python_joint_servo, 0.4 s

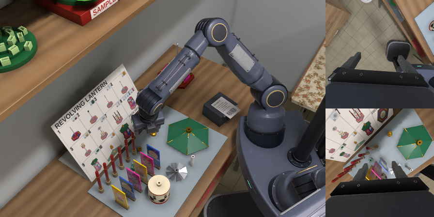R joints -1 42 21 84 -48 72 -61, 532 -161 221, 4 -20 -98, -98 -18 0, 70. L joints 13 4 -9 88 -18 82 -20, 373 428 374, 0 0 -100, 0 -100 0, 110. Torso joints 577. Base. Camera 603 616 1257, -11 -64 -76, -99 15 1
right.servo_j([-0.020, 0.741, 0.360, 1.470, -0.829, 1.257, -1.067])
right.gripper.move(0.070)
left.servo_j([0.224, 0.063, -0.154, 1.529, -0.318, 1.425, -0.350])
left.gripper.move(0.110)
torso.move(0.577)
base.move(0.000, 0.000, 0.000)

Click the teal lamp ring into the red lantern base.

right.servo_j([-0.027, 0.830, 0.378, 1.420, -0.934, 1.194, -1.304])
